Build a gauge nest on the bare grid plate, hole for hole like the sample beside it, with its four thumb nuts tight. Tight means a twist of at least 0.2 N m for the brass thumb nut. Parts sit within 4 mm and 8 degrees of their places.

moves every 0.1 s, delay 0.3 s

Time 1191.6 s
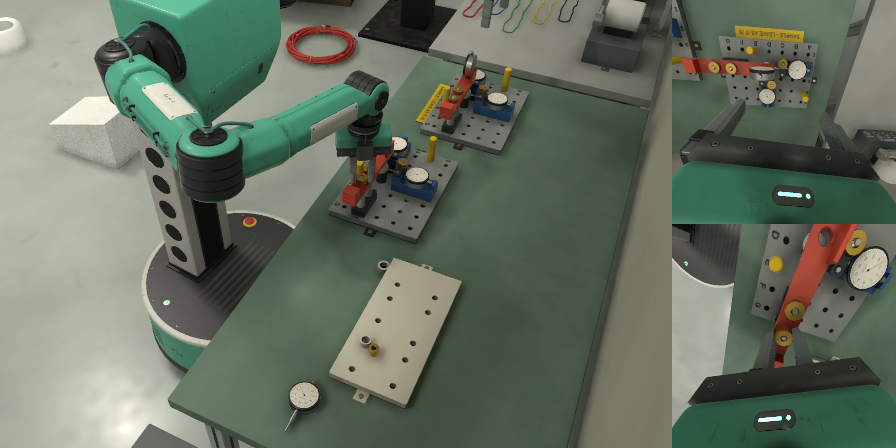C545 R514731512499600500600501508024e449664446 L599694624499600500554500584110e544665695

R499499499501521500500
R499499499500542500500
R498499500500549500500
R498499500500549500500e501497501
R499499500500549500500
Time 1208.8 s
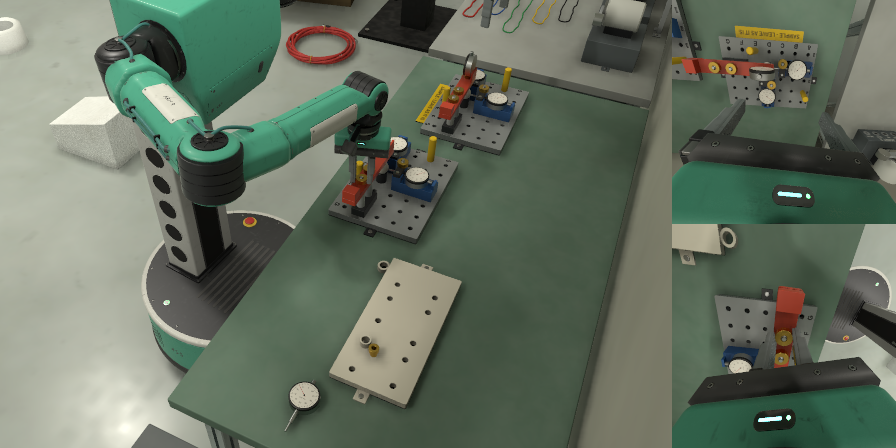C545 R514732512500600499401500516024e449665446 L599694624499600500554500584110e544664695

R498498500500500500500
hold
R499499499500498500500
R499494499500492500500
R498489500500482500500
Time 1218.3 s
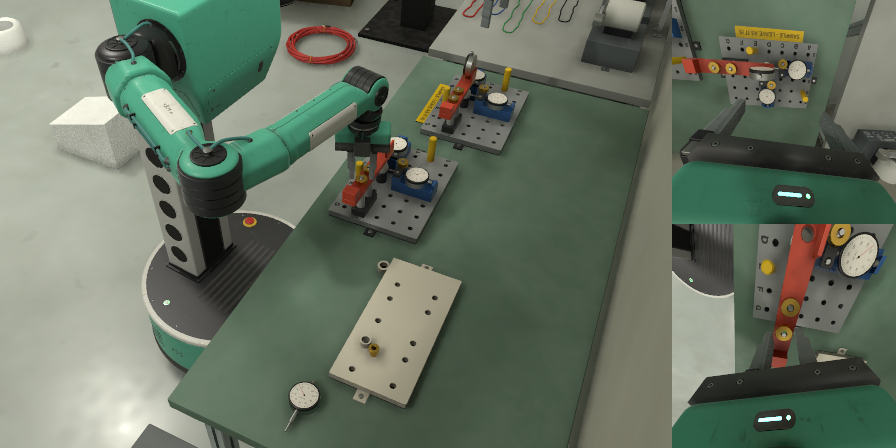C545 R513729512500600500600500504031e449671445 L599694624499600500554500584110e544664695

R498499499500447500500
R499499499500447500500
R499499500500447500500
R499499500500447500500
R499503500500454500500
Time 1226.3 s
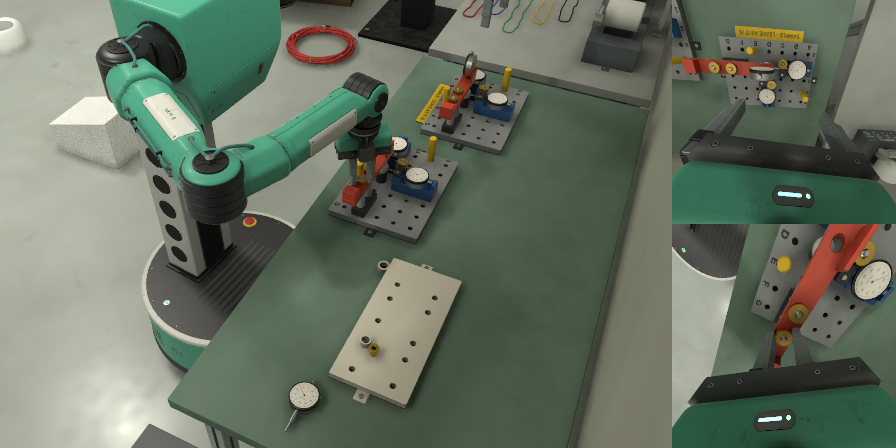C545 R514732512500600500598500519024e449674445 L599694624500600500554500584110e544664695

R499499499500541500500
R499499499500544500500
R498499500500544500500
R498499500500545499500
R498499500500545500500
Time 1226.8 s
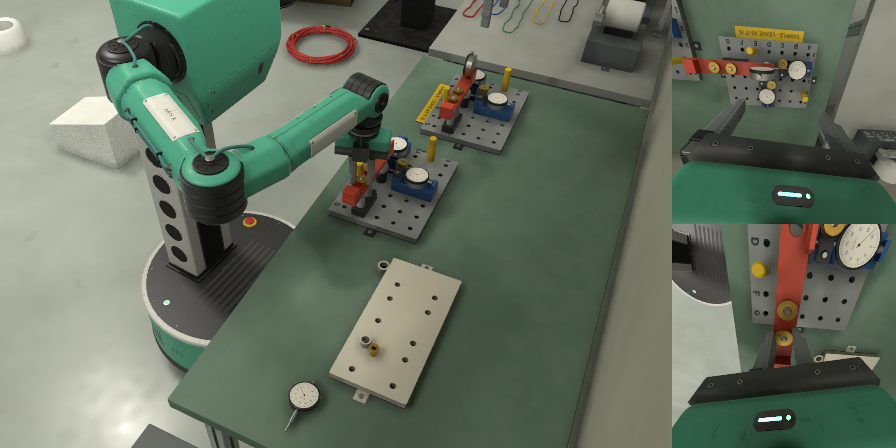C545 R514732512499600500596501474024e449675445 L599694624500600500554500584110e544664695

R499499499500545500500
R498499500500542500500e502497501
R498499500500538500500
R499499500500535500500
R499499500500533500500
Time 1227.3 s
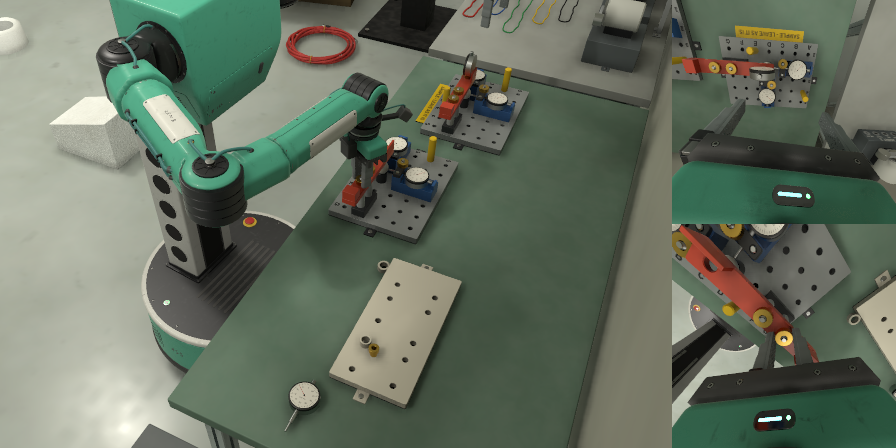C545 R514732512500600500545500411025e449676445 L599694624500600500554500584110e544664695

R499499500500525500500
R499499500500513500500
hold
R498499500
hold
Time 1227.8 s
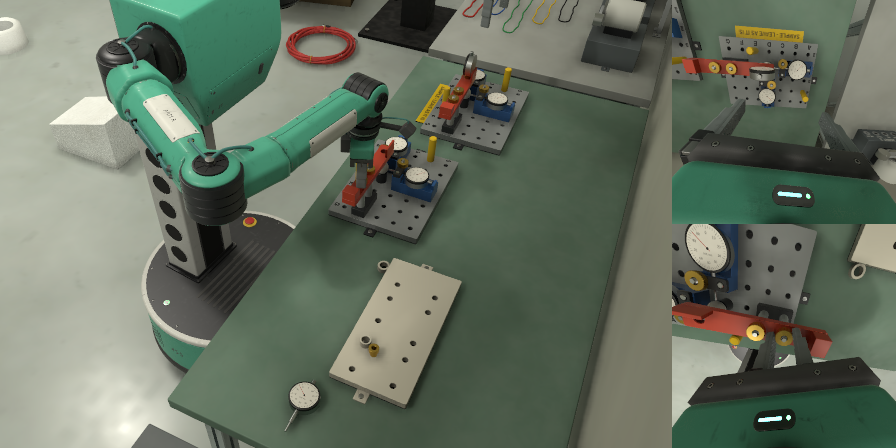C545 R514732512500600500491500400025e449675445 L599694624500600500554500584110e544665695

R498499500500503500500
R498499500500509500500
R498499500500510500500
hold
hold
hold
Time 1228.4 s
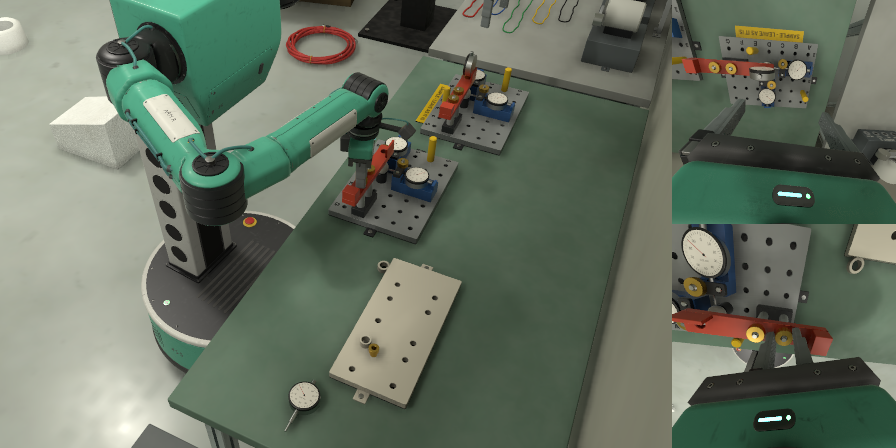C545 R513732512500600500484500401025e449675445 L599694624500600500554500584110e544665695

hold
hold
R499500500
hold
hold
R499500500500511500500
R499500500500520500500
R498500500500515500500
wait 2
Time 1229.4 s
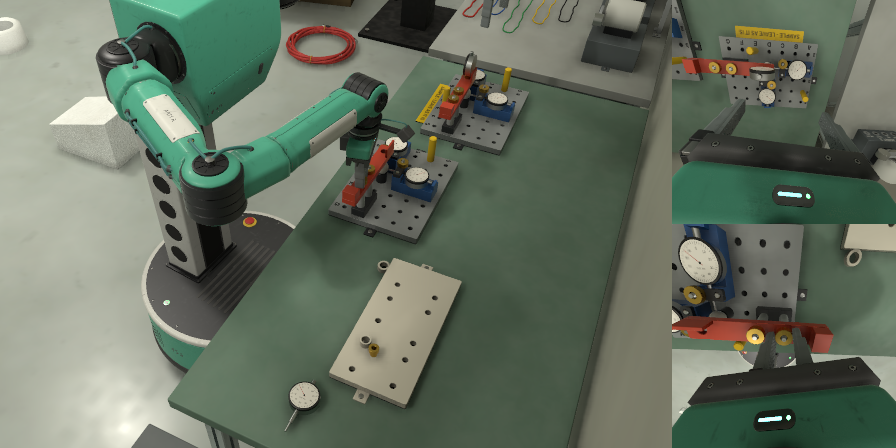C545 R513732512500600500474500404025e449675445 L599694624500600500554500584110e544665695

R499500500500501500510
R499499500500501500504
hold
R499499499
hold
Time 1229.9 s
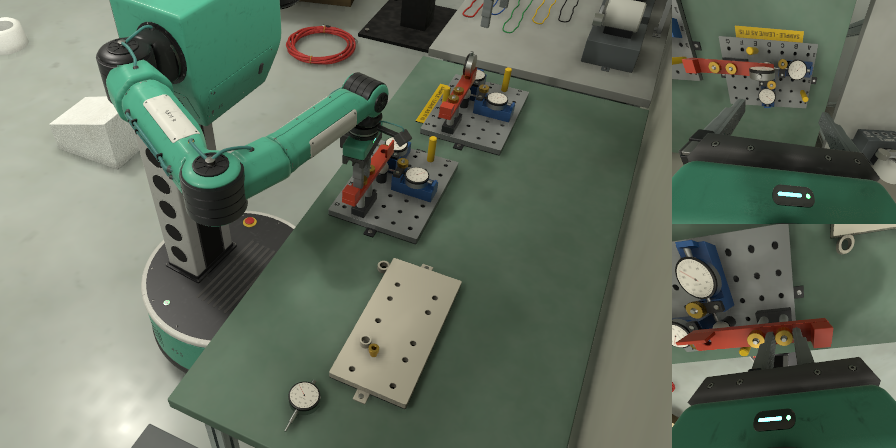C545 R513732512500600500462499408034e449675445 L599694624500600500554500584110e544665695

hold
hold
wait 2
R499491500
R499482498
R499475490500502500500
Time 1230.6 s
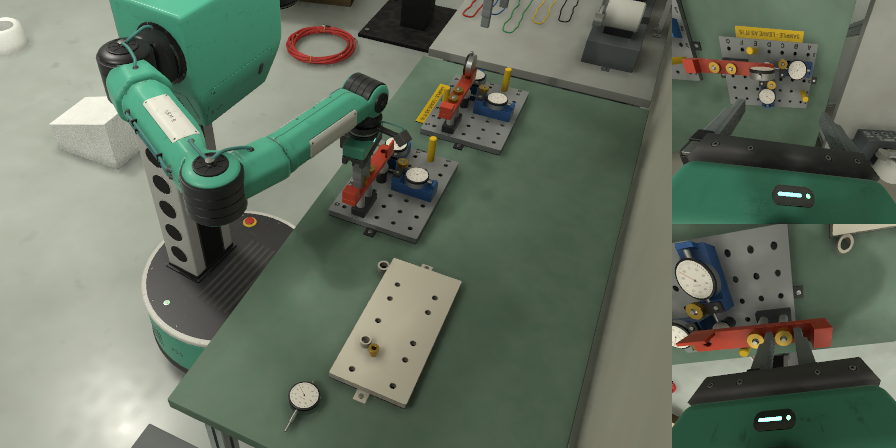C545 R513732512499600500461499408029e449675445 L599694624500600500554500584110e544665695

R499474479500504500507
R499482464500506500500
R500494452500508500500
R501503447500509500500
R501509447500509499500
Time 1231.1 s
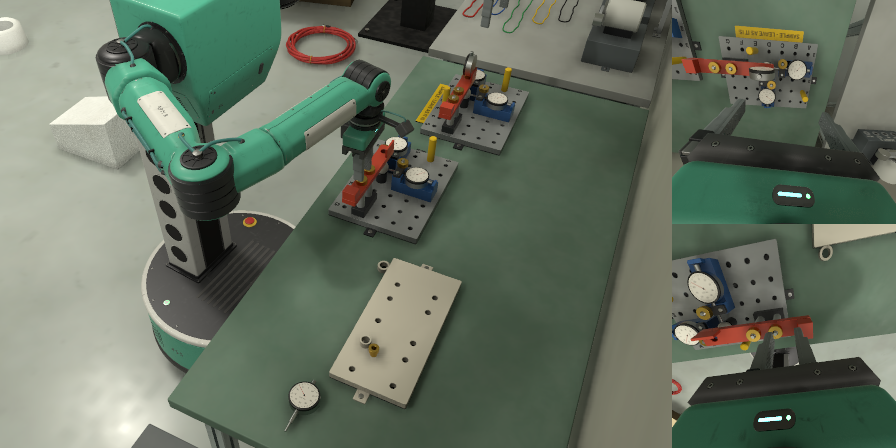C545 R514722506499600499457499410036e446671444 L599694624499600500554500584110e544665695

R500512447500509499500e477505490
R500512447500510500500e479503492 Le502501498
R501512448500510500500
R501513447499509500500
R501512447499509500500
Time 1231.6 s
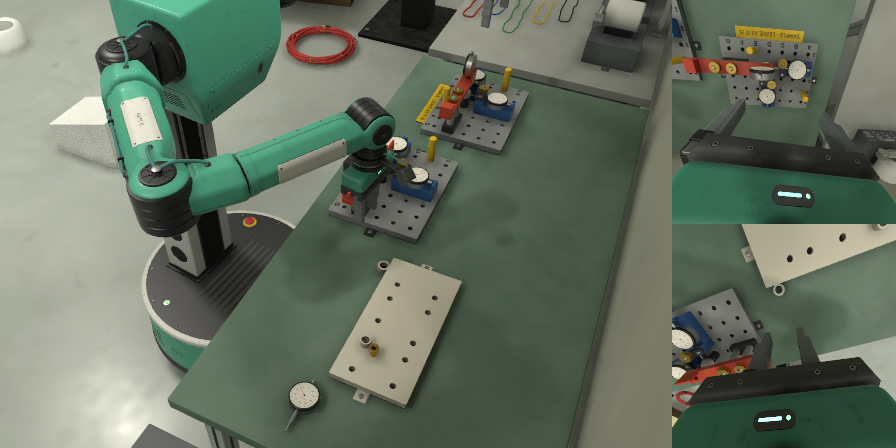C545 R514726477500600500442500418036e431672436 L599694624500600500554500584110e544664695

R500513447500509499500
R500513448500509499500
R500512449499509500500
R501512449499509500500
R501512452499509499500
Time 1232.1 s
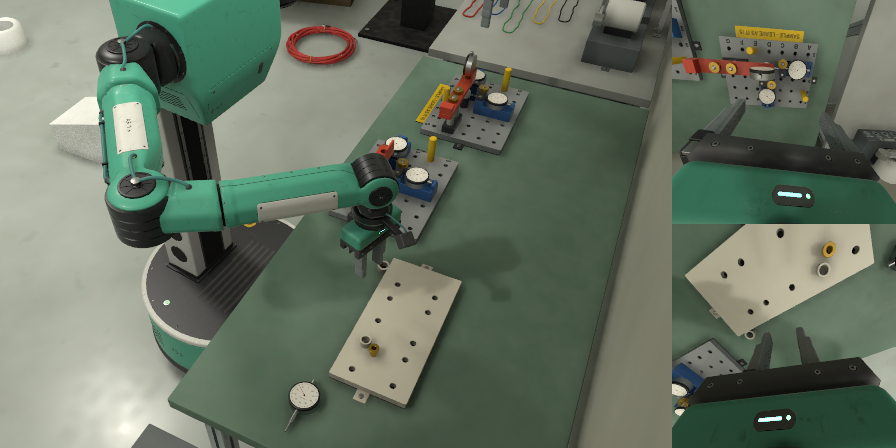C545 R515733447499600500429500430036e423676434 L599694624500600500554500584110e544665695

R501512460499508499500
R500513470500506500500
R500512481
R500509491499501500500
R500505497
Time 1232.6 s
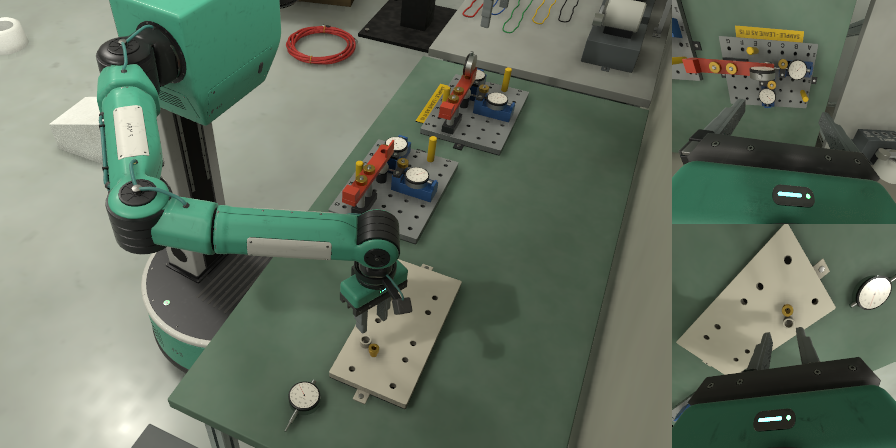C545 R515741422499600500418499442036e422679434 L599694624500600500554500584110e544665695

R499501500
hold
hold
R499505500
R500510501500500499500
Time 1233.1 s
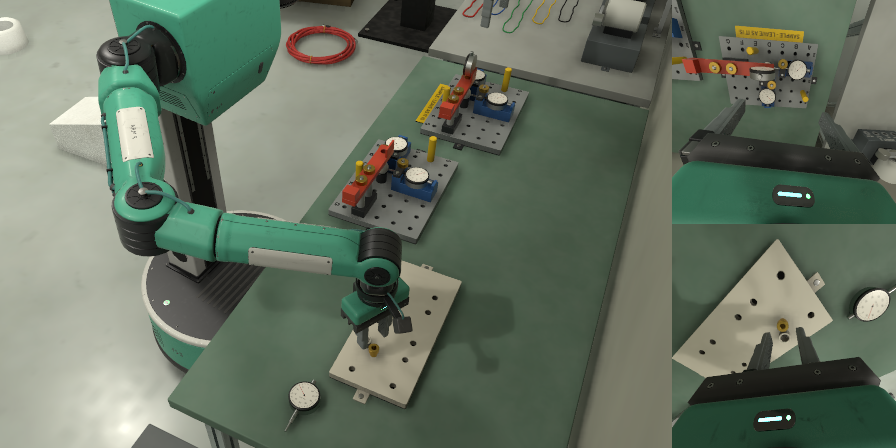C545 R515744418499600500417499444036e424681434 L599694624500600500554500584110e544665695

R500514501
R499514500
R499510500
R499506500
R499503500
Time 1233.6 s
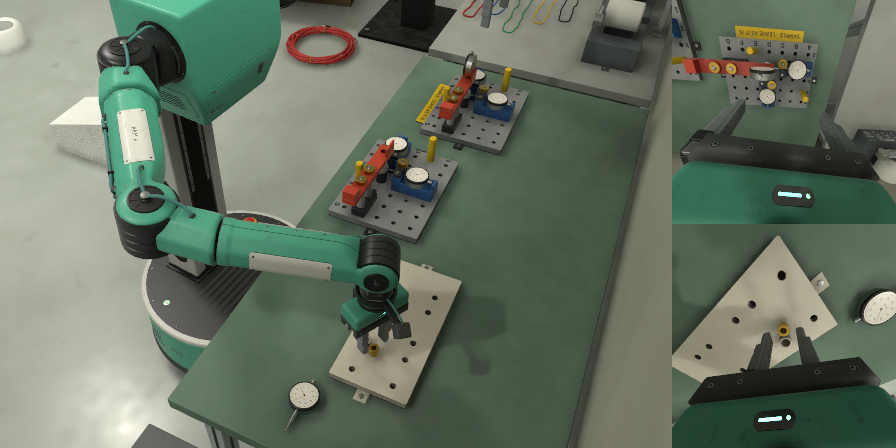C545 R516749418500600500417499444036e424683434 L599694624500600500554500584110e544665695

hold
hold
R499499500500500500473
hold
hold
hold
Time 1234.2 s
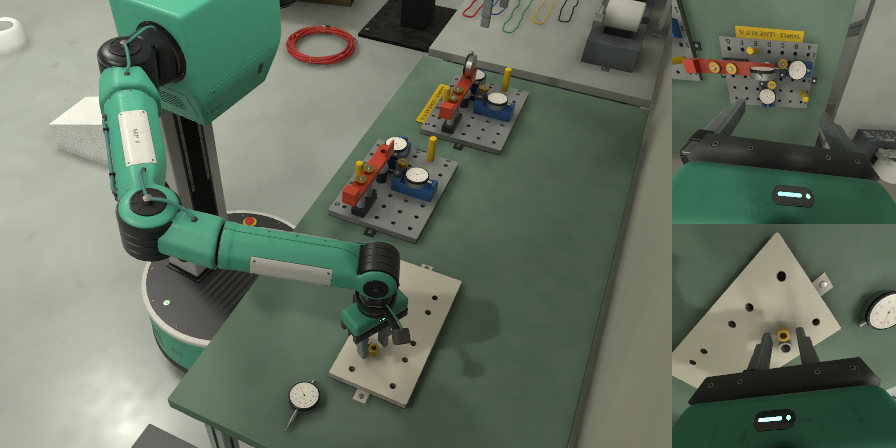C545 R516752418500600500417499444036e424684435 L599694624500600500554500584110e544665695

hold
hold
R499493501
R499486502
R499481505e500491500
R499480512500499500500e501489499
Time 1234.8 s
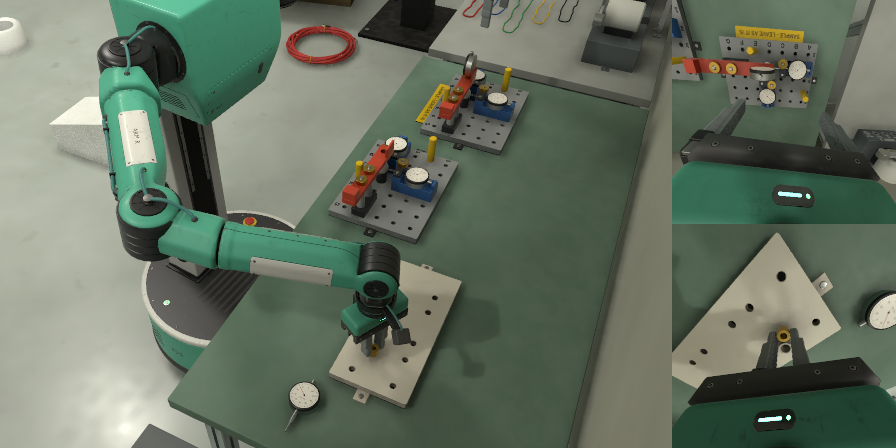C545 R516752418499600500417499444019e424684435 L599694624500600500554500584110e544665695

R501479527500497500500 Le502501497
R502480541500495500500
R503481549500494500500
R503486552501494500500
R504486553501493500500
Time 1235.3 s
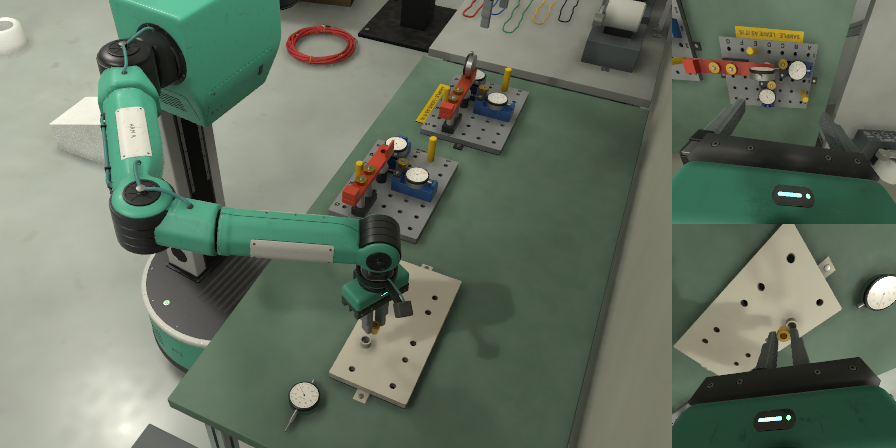C545 R516742427500600499419499441019e423679434 L599694624500600500554500584110e544665695

R503486552501493501500
R503485552501494500500
R503485552500494500500
R503485552500494500500
R502486552501494500500
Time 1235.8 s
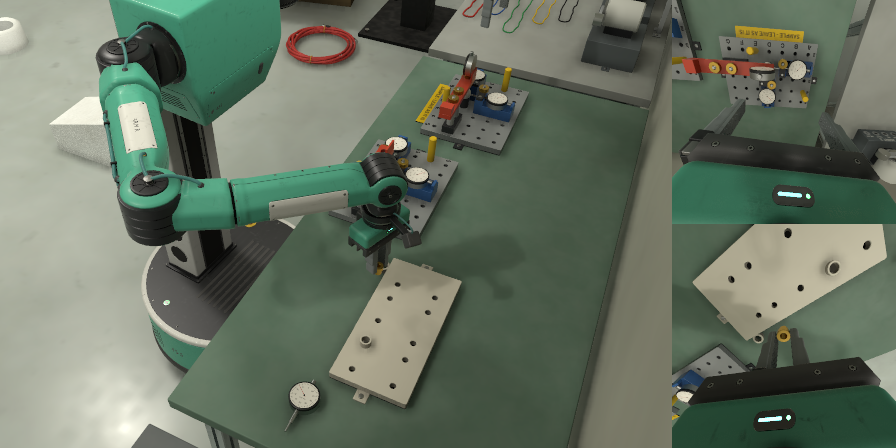C545 R519734456500600500427499432019e427676435 L599694624499600500554500584110e544665695

R502486553501494500500
R503485553500494500500
R503485552500494500500
R503486552500493500500
R503486552501493500500
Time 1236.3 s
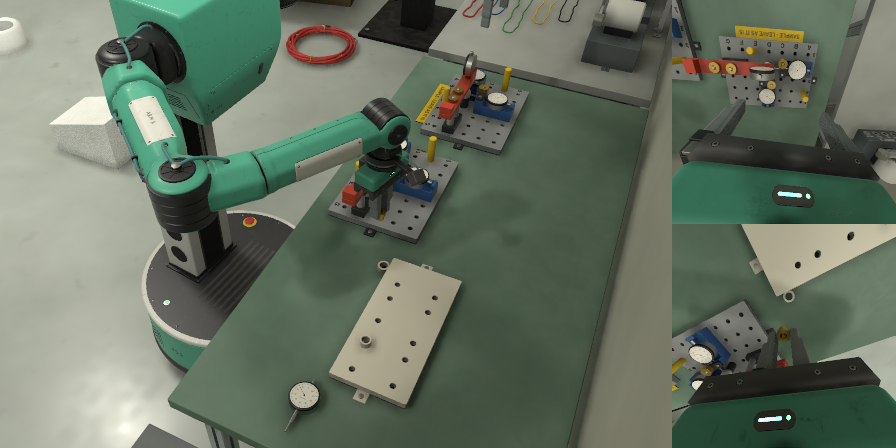C545 R522726485500600500435500424019e438673439 L599694624500600500554500584110e544665695

R502486552501494500500
R502488552500494500500
R503491552500494500500e532491527
R503499551501494500500
R502507547501494500500
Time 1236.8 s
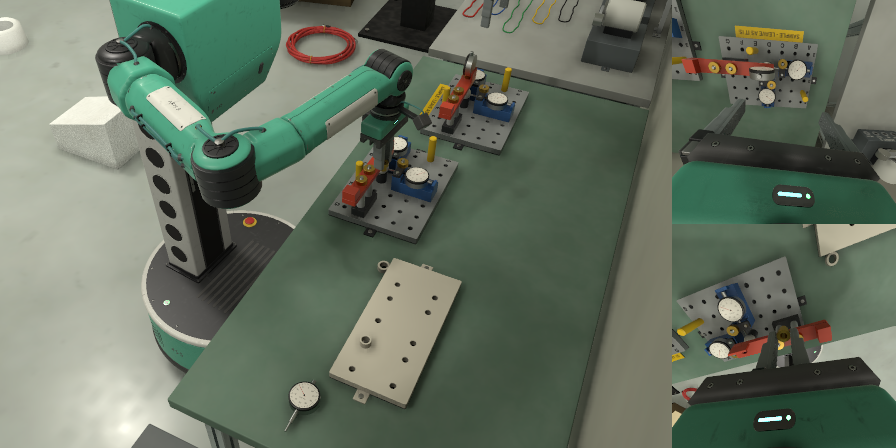C545 R524719514500600500445500416019e455669449 L599694624500600500554500584110e544665695

R501516534500496500500
R500522521500498499500
R499520510
R499513503
R499506501
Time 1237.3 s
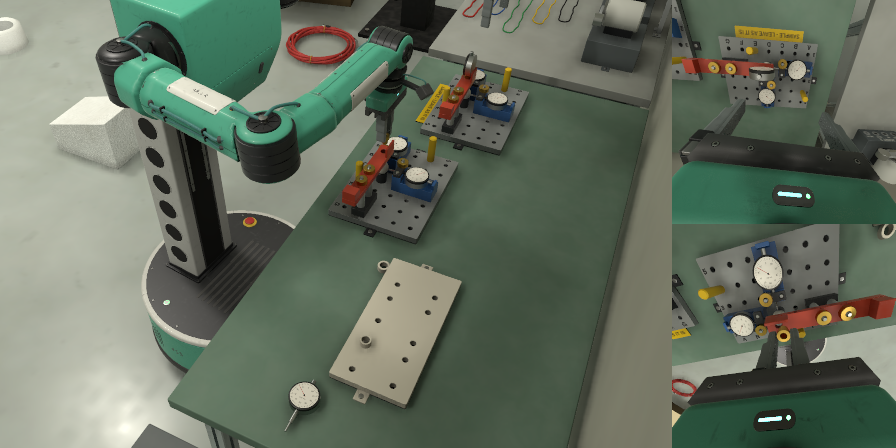C545 R527722538500600499453499412019e470668463 L599694624499600500554500584110e544665695

R499501500500499500500
hold
hold
hold
R498500499
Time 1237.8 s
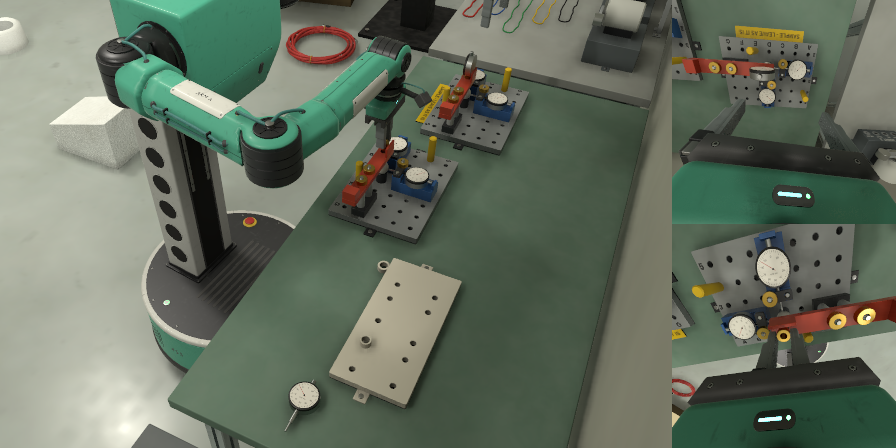C545 R527728540500600500454500411019e472672464 L599694624500600500554500584110e544665695

R498501500501500501500
R498502500
R499502500501500501500
R499502500500500501500
R498503500
R498504500
R498504500
